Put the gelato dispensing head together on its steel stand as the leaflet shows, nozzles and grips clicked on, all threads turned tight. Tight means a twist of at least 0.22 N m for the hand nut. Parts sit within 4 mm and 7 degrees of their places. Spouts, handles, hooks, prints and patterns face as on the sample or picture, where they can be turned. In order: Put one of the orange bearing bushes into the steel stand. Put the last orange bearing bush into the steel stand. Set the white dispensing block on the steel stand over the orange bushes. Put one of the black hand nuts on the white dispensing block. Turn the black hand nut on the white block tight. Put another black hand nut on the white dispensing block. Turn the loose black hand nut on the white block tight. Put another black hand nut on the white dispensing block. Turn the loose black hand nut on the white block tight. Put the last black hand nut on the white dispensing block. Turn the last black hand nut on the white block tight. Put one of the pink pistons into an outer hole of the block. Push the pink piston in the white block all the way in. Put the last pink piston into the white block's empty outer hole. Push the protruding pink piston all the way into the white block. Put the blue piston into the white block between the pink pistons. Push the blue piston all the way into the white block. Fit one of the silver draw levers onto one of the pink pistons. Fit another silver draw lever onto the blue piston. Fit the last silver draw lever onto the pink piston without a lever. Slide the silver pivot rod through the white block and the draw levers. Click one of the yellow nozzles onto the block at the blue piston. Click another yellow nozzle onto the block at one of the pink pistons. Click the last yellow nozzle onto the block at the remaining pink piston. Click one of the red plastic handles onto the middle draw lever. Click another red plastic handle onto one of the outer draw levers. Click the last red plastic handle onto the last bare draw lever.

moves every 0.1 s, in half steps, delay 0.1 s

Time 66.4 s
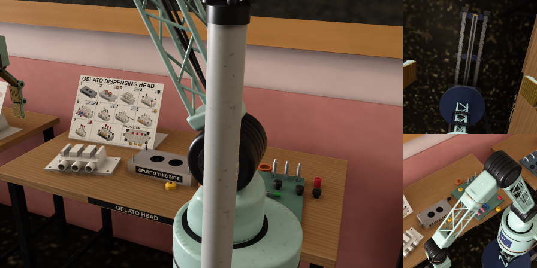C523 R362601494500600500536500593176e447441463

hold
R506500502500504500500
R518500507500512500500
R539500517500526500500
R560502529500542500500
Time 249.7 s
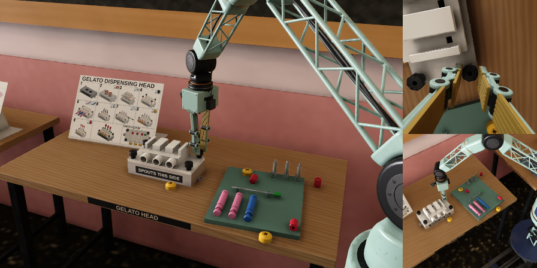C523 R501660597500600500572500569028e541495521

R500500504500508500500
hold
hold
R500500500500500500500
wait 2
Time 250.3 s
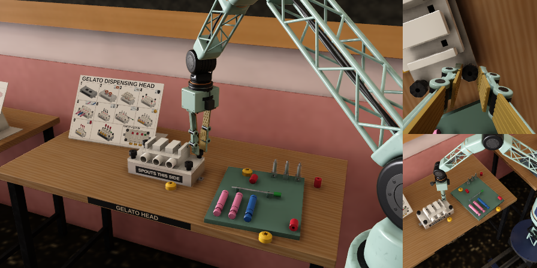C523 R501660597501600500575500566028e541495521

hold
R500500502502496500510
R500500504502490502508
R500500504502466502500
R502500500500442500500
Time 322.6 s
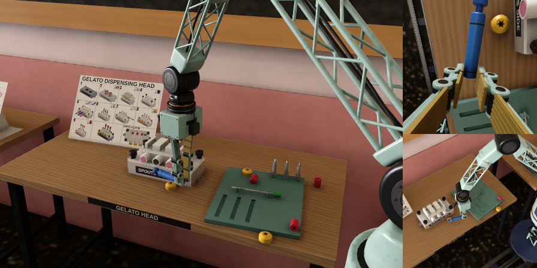C523 R483660540502600500570499571022e523477491

R420490498502572504500
R420490498502572504500
R420488498502572502500
R420488500500570502500
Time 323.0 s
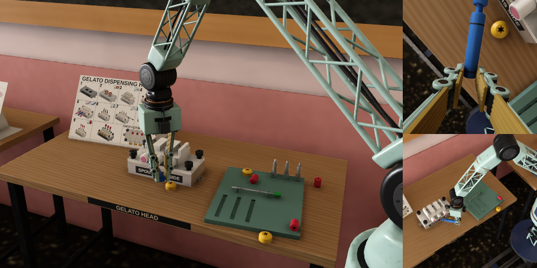C523 R465657540501600500597499524022e515481488

R420490500500570504500
R430494501502564504500
R446500502502552504500
R467516510502534504500
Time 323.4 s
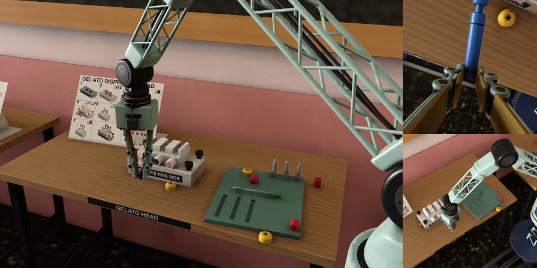C523 R449655540501600499597499474022e508486487

R489536517502516502500
R504538522
R510520525
R509504519
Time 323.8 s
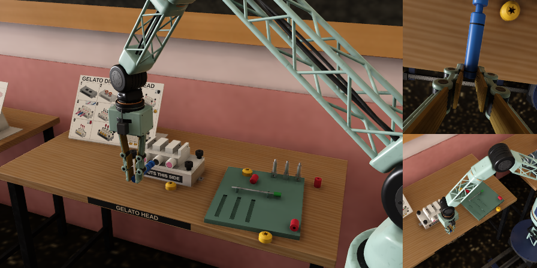C523 R447662544501600499593499463022e506491491

hold
hold
R500500500
hold
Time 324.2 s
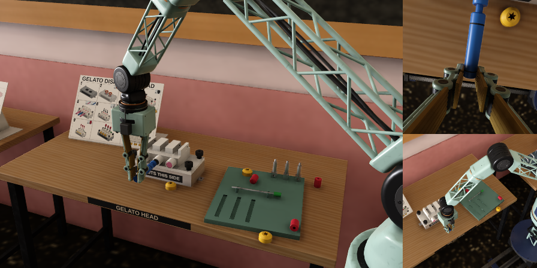C523 R448662545500600500593500464022e507491491

R502500502500502500500
R504500504
R505500508
R505500510500502500500
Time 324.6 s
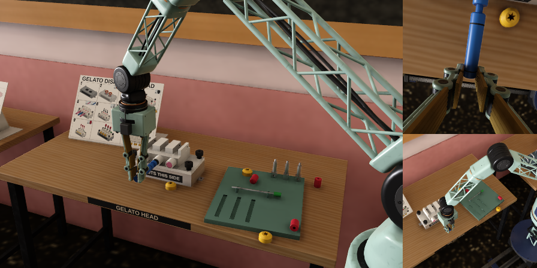C523 R448662546500600500593500463022e507491492

R505500510
R503500508
R503500508
R503498508
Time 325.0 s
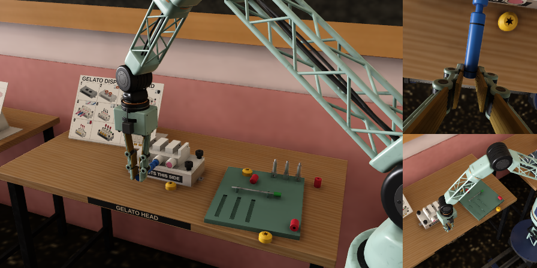C523 R449662548500600500592500462022e508492493

R503500508
R503500508
hold
hold
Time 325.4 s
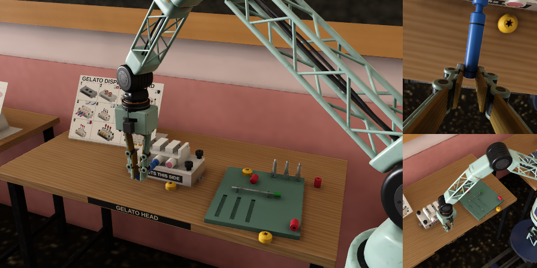C523 R449662549500600499593500462022e508492494

R505500514
R510500525
R515500537
R518500548
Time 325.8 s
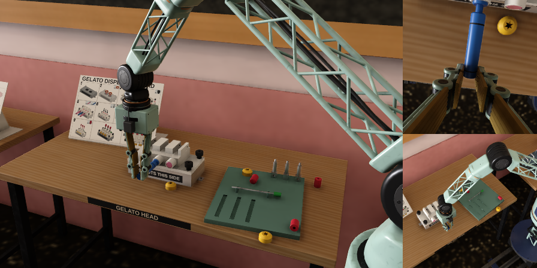C523 R450662551500600499593500462022e509493495

R522500554
R522502554
R522502554
R522502554
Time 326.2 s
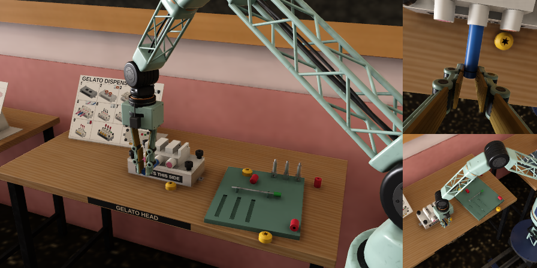C523 R454662560500600499593500462022e512495501

R522500554
R522502552
R519502546
R515502535
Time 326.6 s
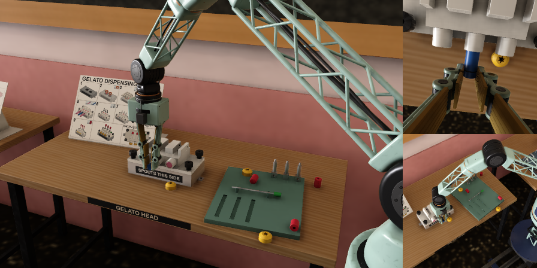C523 R458662569500600499593500462022e515498506

R510500525
R507502517502500500510
R505502510502500500509
hold
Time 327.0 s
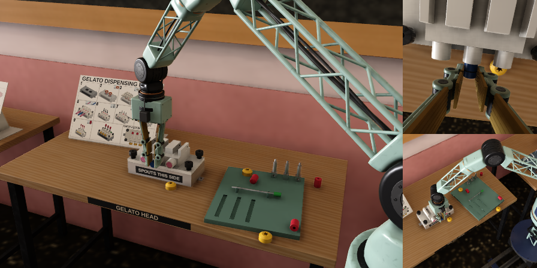C523 R459662573500600499593500462029e516498507

hold
hold
R498500496
R495500488
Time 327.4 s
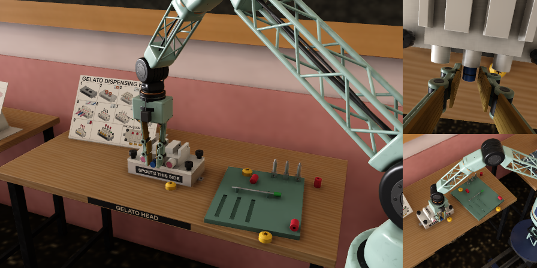C523 R460662573500600499593500462031e516498507

R490500475
R486500469
R488500473
R491500481
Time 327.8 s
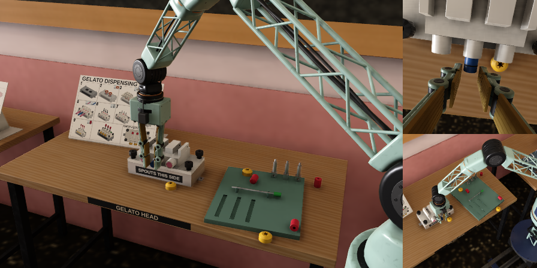C523 R457662568500600500593500462031e514496504

R497500488
R498500494
hold
R498500500500500500481
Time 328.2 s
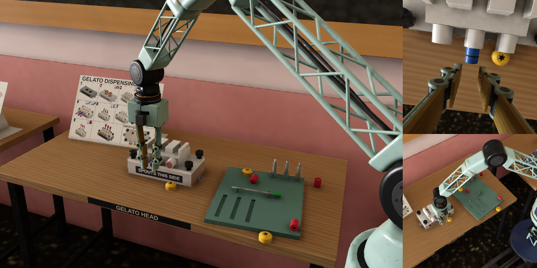C523 R456662566500600500593500462031e514496503

hold
hold
hold
R502500502
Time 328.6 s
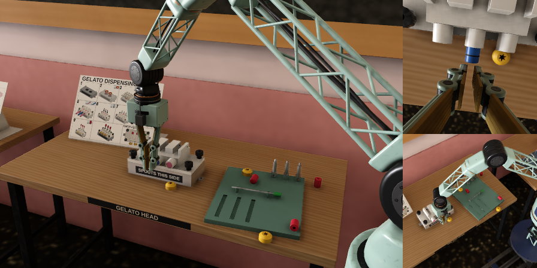C523 R456662566500600500593500462012e513496503

R503500508
R507500517
R510500523
R512500527
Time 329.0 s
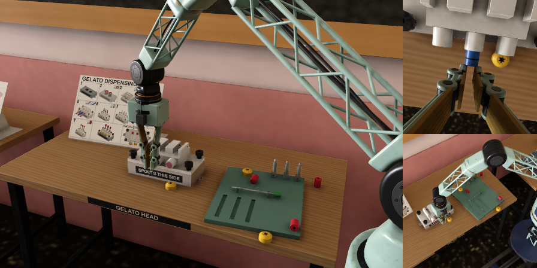C523 R457662567500600500593500462012e514497504

R514500533
R514500533
R512500531
R512500529
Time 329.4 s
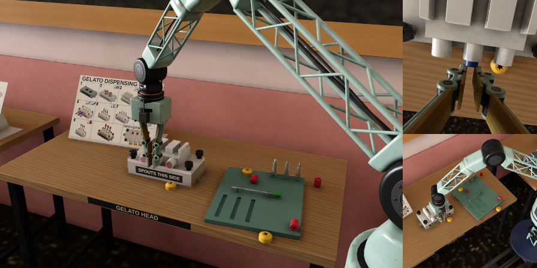C523 R459662572499600499593500462012e516498507

R508500521
R507500517
hold
hold
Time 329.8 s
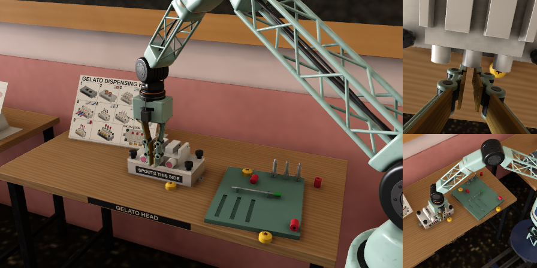C523 R459662573499600499593500462012e516499508

R507500519
R508500521
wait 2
R510500525
R510500527
hold
R510500527
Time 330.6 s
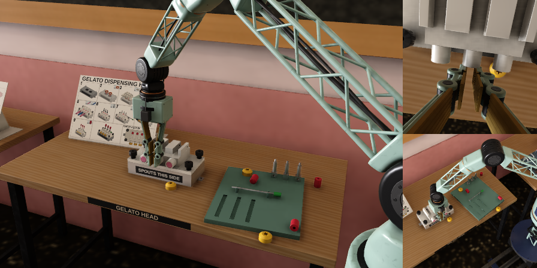C523 R459662573499600498593500462012e516499508

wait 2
R508488523
R509476519
R511456513504502498500
R519440509504504498500
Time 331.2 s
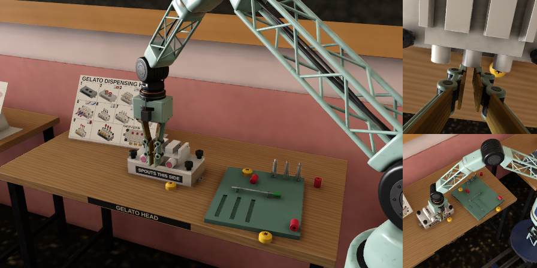C523 R460662573499600498593500462013e517499508

R543446511506508500500
R571458515508512499503
R598478509508514497500
R608494506504516496505
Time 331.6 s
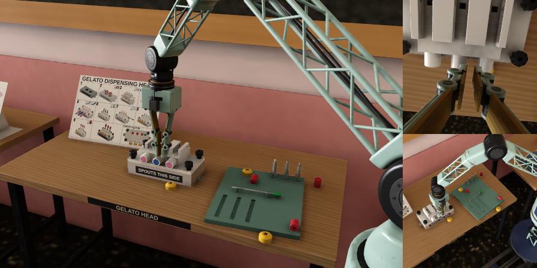C523 R472652575498600498590501456013e527488507

R620494509502518498500
R620490509500518498500
R618492509498516496500
R618494509498516496504
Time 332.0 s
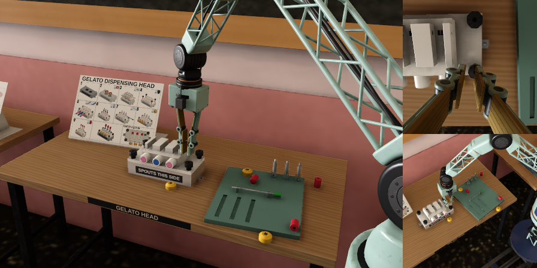C523 R496651577498600500584502445018e541480508

R620494509500518496500
R620492509500518496500
R620492511498516496500
R620492511498516496503
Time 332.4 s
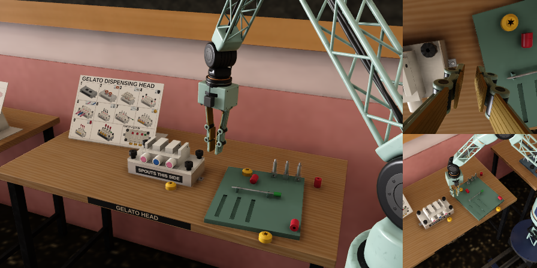C523 R522649579498600501576502435021e557474510

R620494509498518496500
R618492509498518496500
R618492511498518498500
R618492509498518498503
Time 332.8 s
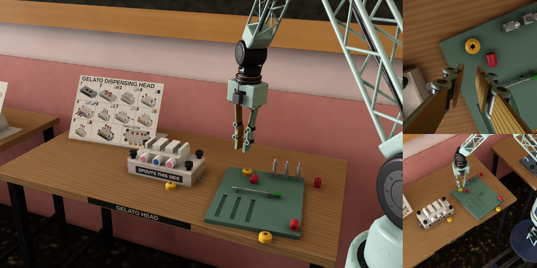C523 R547648581498600500567501426024e572470511

R610494508500516496500
R594498507500512496500
R566512505498510496500
R542528505
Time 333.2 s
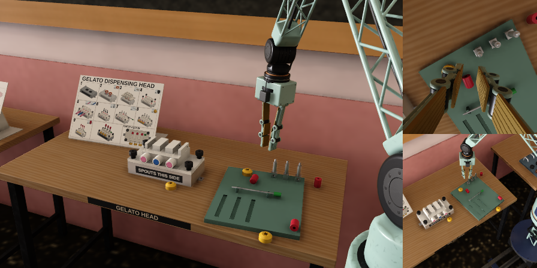C523 R569647582498600500559501419027e585468513

R518534503500502496500
R504530502
R498518500
hold
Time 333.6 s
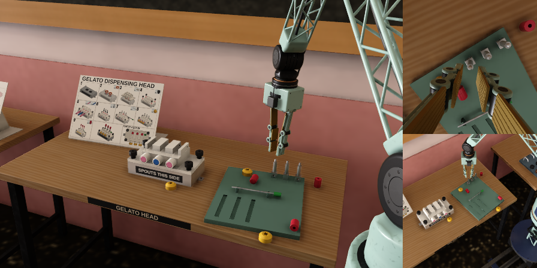C523 R573653583499600500557500418027e585472517

hold
hold
R502510502
R502518500500502500500
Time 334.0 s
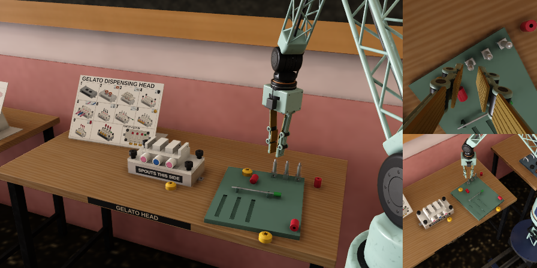C523 R573654583500600500557500418027e585472517

R502534500
R502546500500502500500
R502548500
R500540500
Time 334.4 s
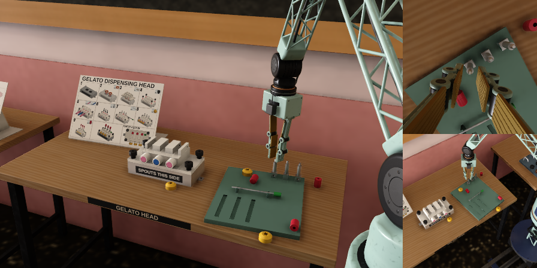C523 R573662583500600500556500417027e584478522

R500528498
R500520502
R500508500
hold
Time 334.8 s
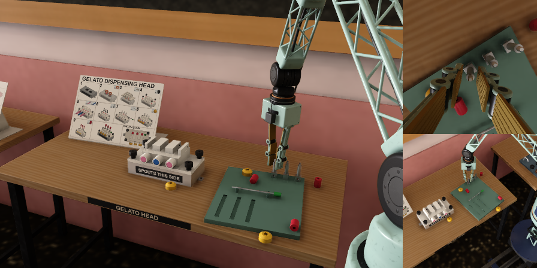C523 R573667583500600500556500417027e584481524

hold
R500500500500500500481
hold
hold
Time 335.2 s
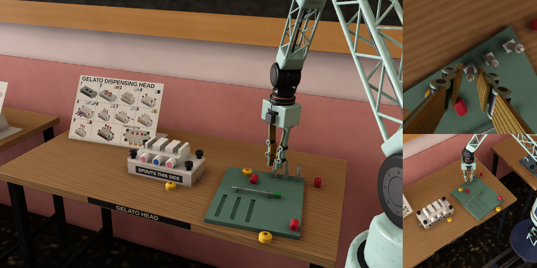C523 R573667583500600500556500417024e584481524

hold
hold
hold
hold
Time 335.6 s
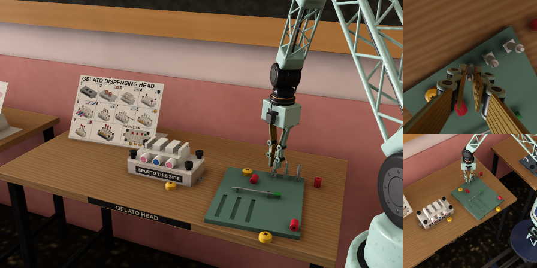C523 R573667583500600500556500417012e584481524

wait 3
R500488500
R498472500
R490452501500496500500
R475444506500490500500
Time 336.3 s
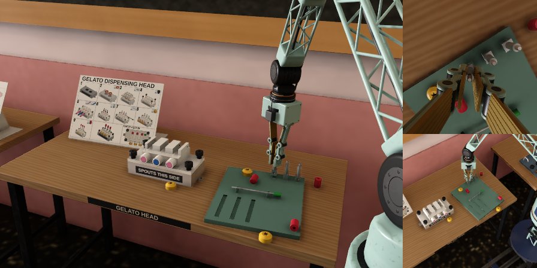C523 R573662583499600500557501418012e584477521

R445444512500480498500
R416452520500470498500
R396456522498464500500
R390456526500460502500
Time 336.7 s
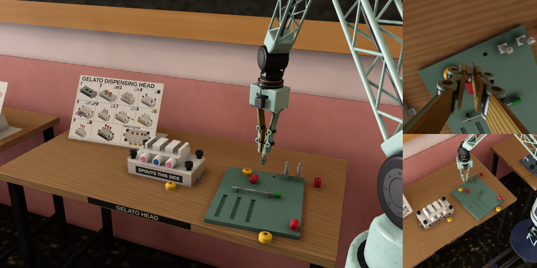C523 R557651587501600499572499431012e574474516

R388456526500458502500
R386458526502458504500
R386464526502458504500
R386464526500458504500
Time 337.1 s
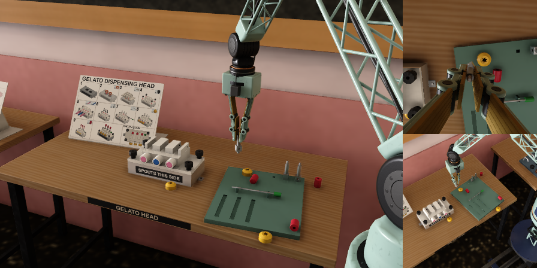C523 R532642592501600499590499457012e562475513

R386466528502458502500
R384468527502458502500
R384472525502458504500
R384474527502458504500
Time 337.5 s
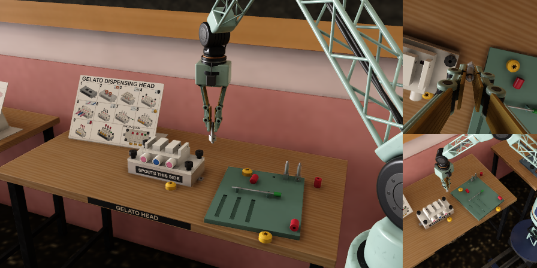C523 R507635598502600499599498488012e548481513

R384478527502456504500
R382482527502456504500
R382484525502456504500
R384486527502458504500
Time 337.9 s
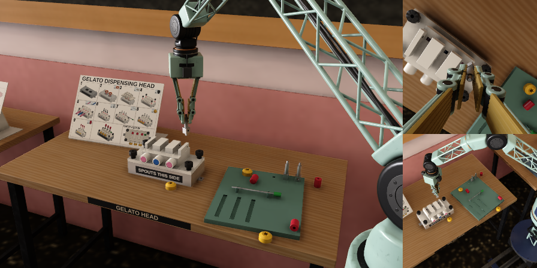C523 R481630603502600498598499521012e535491515

R390490526502462504500
R402496523502466504500
R431512517502474504500
R457528511504484504500
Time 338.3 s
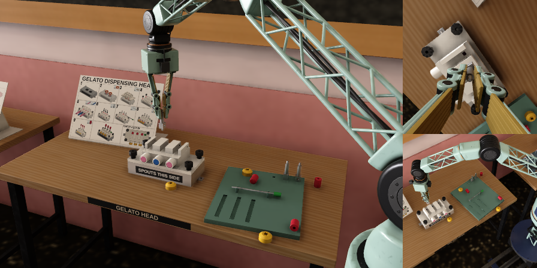C523 R461629608502600498589499545012e523505518

R481536507
R498530502502498502500
R504518500
hold
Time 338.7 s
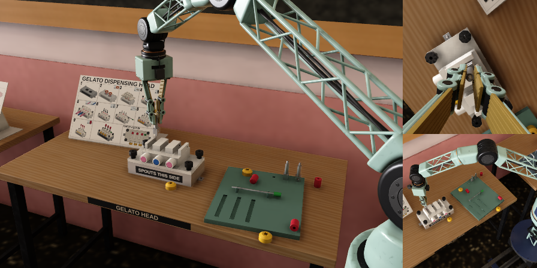C523 R458636609501600499587500549012e522508519

hold
hold
hold
R502504502500502500500
R504508502500502502500
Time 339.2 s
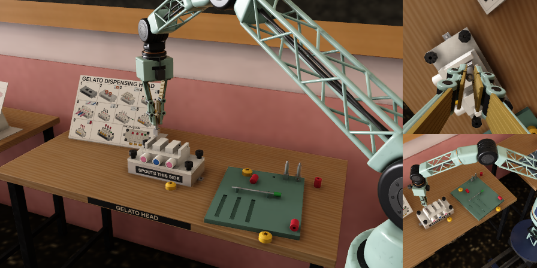C523 R459636608501600500588500548012e522508519

R504512502
R502510500
R500510500500502500500
R500510500
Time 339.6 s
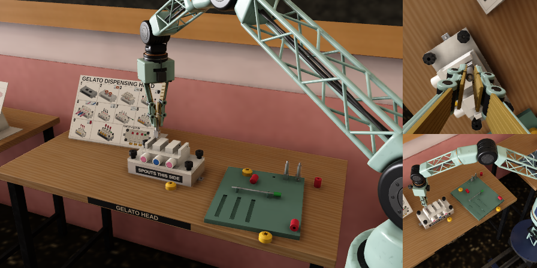C523 R459638609499600499588501547012e522509520

R500510500
R500510500
R500510500
R500510500
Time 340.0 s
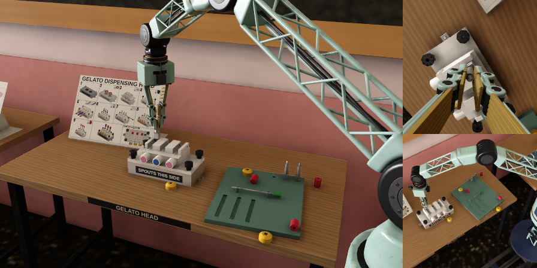C523 R459640609500600499588501547012e522510520

R500510500
R500510500
R500510500
R500510500
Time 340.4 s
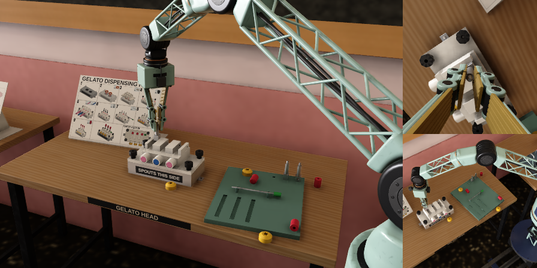C523 R459643609500600499588501547012e521511521

R500510500
R500510500
R502510500
R500508500
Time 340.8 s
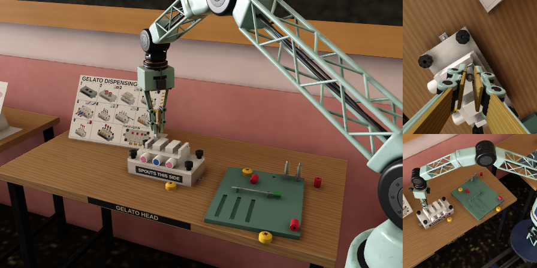C523 R459645609500600499588501547012e521513521

R500506500
hold
hold
R500502500500500500510
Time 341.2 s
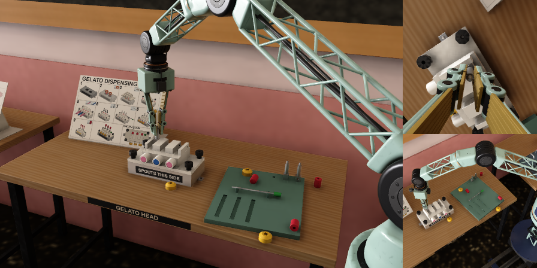C523 R459646609500600500588501547012e521513521

R500502500500500500508
hold
hold
R500494500
